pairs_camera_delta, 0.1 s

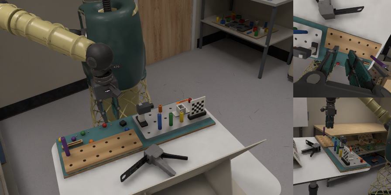R -133 58 981, 6 80 59, -92 28 -29, 30. Camera 785, -6 -81 -59

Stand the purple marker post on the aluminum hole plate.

position x=-51 y=+13 z=-13 rotation rx=+0.0 ry=-0.2 rz=+0.3
